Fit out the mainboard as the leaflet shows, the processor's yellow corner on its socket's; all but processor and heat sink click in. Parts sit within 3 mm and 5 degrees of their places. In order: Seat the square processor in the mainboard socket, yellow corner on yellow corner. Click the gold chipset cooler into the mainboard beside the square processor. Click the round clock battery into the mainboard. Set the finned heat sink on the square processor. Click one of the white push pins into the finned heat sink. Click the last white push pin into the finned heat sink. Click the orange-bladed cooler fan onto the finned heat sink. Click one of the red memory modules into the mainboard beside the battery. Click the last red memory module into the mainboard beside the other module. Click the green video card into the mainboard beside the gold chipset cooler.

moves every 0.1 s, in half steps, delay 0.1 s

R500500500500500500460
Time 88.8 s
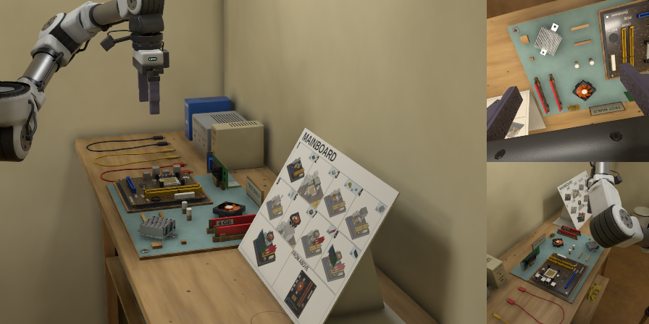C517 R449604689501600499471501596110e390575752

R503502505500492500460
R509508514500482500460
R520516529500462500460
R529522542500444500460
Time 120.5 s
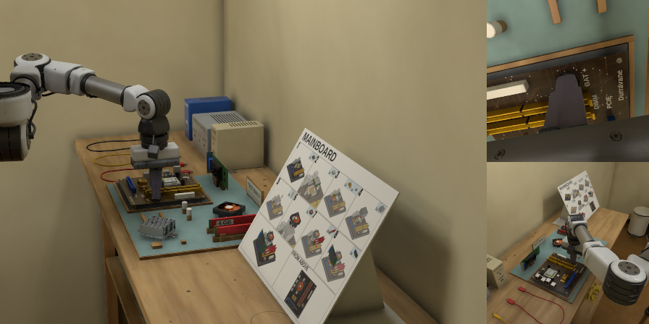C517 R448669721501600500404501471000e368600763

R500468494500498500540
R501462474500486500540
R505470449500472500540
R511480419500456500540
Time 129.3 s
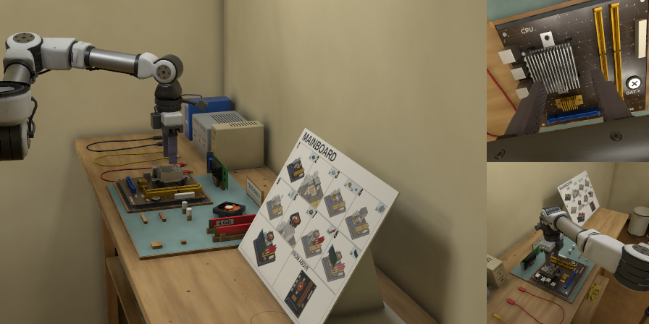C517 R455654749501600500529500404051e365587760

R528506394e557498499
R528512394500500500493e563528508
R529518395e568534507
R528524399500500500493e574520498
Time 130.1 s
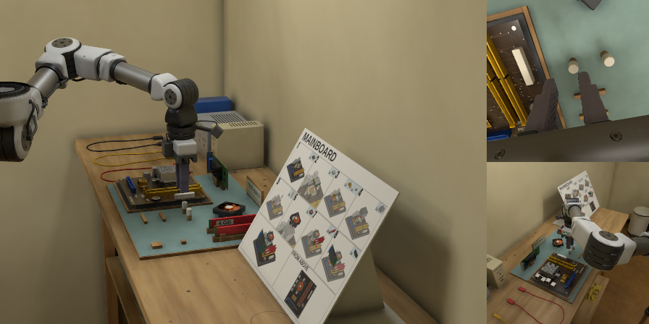C517 R466661709500600501529501404024e390590759

R501546499
R500536500
R501520501
hold
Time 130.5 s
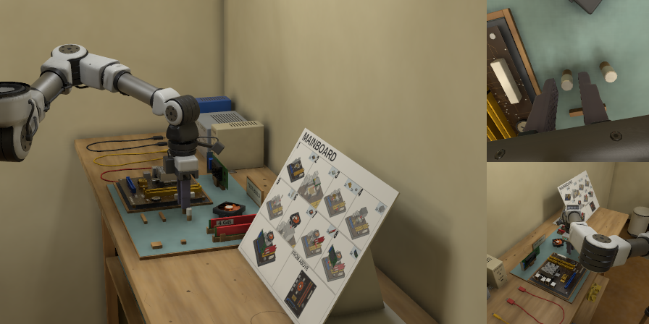C517 R466670708501600500529500404024e393594759

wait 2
R499500501500500500476
hold
R500500500
hold
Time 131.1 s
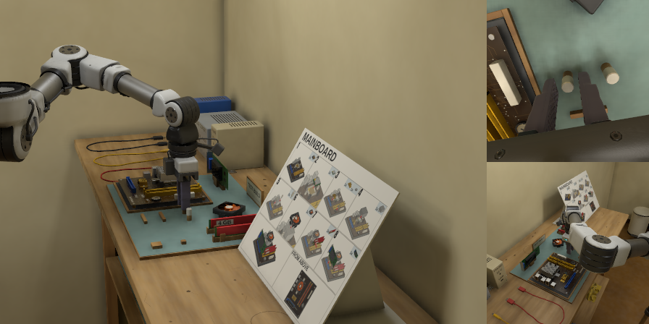C517 R466670708501600500529500404024e393595759

hold
hold
R500488500
R499470501
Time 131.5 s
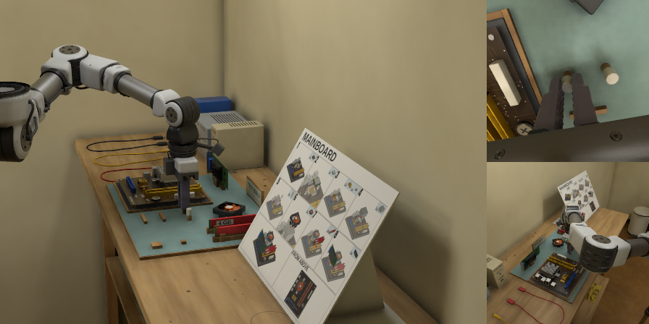C517 R466670708501600500529500404011e393595759

R491452516
R477442541
R463446569
R453460589
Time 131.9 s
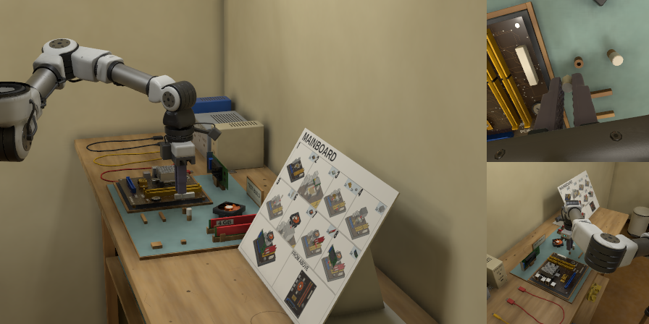C517 R463661714501600500529500404011e388591759

R448474598
R445484601
R447494602
R447502602
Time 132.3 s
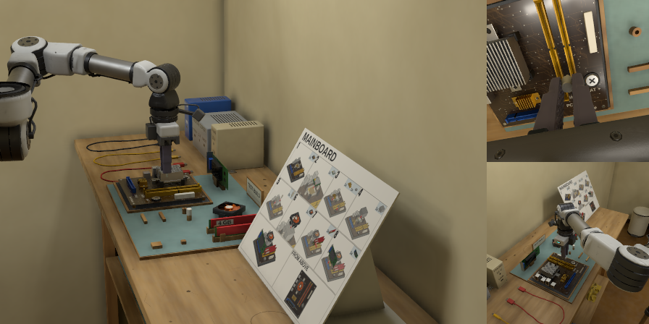C517 R454656731501600500529500404011e368590761

R454512588500500500500
R467522561
R482522535
hold
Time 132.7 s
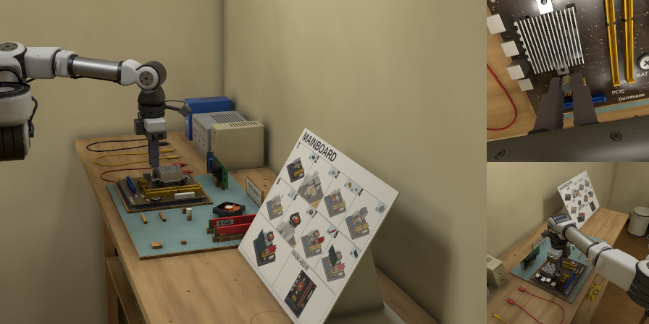C517 R445658749501600500529500404011e355593760

hold
hold
hold
hold
R499510499
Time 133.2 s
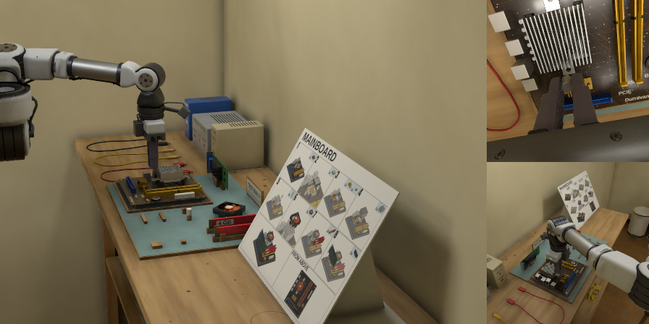C517 R444659750501600500529500404011e354594760

R499518499
R500522500
R500520500
R500516500
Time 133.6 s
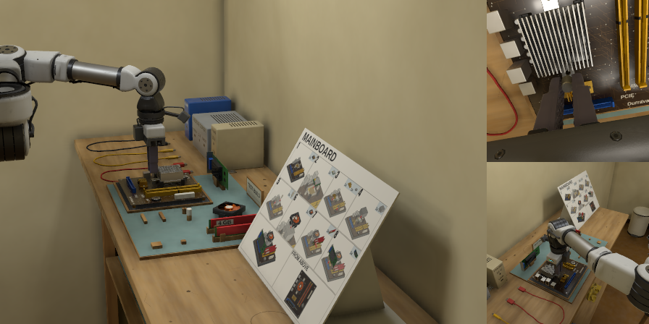C517 R444662750501600500529500404011e354595760

R500514500
R500516500
R500520500
R500526500499500501500e503522505
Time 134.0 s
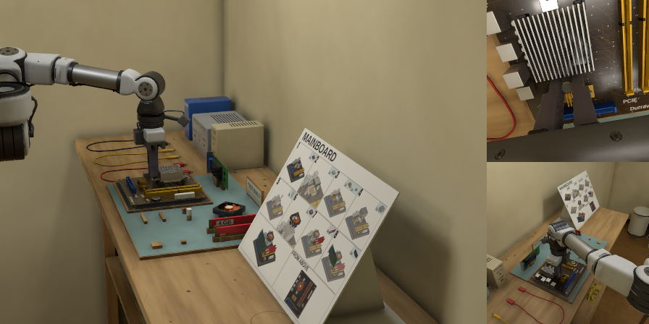C517 R444665750501600501529500404011e354596761

R500528500e503522505
R500534500
R500536500
R500532500
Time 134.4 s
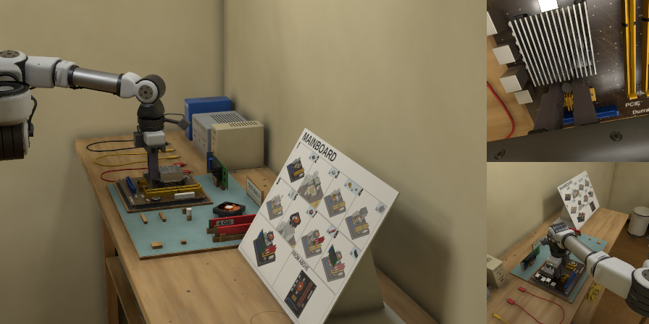C517 R444666750501600500529500404011e354598761

hold
hold
hold
R500520500
R500510500
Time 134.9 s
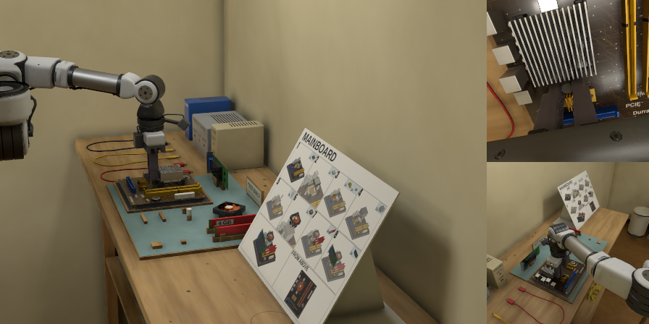C517 R444667750501600501529500404011e354599761

R500502500
R500496500
hold
hold
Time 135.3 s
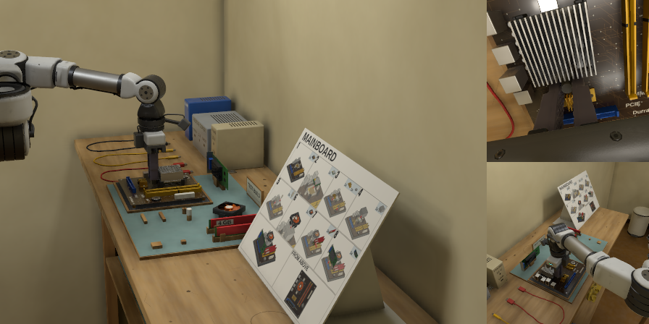C517 R444667750501600500529500404011e354598761

R500496500500500500511
hold
hold
hold
hold
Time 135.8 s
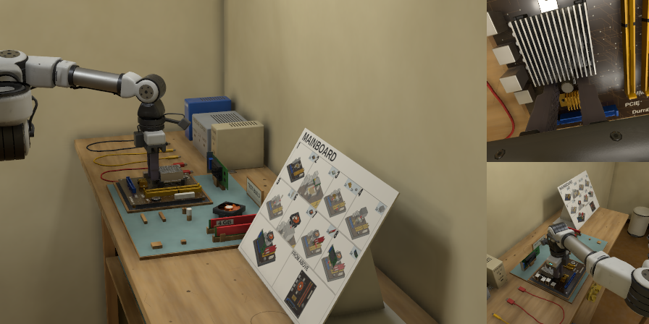C517 R444666750501600500529500404022e354598761

hold
R500500500
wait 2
R500482500
R500462500
R499444499
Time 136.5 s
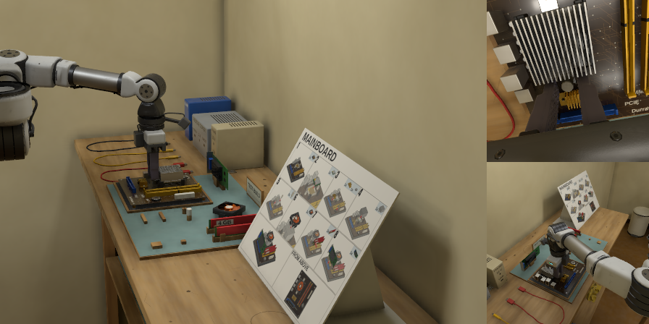C517 R444665750501600500529500404022e354597761

R501440493
R514452472
R528472445
R541490421
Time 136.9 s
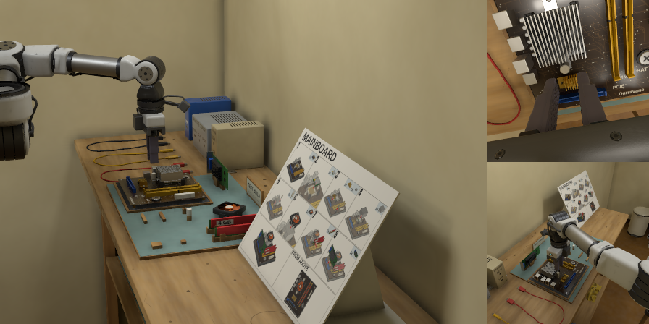C517 R445654748501600500529500404022e355592760

R546498409
R549502402
R548506401
R548510401
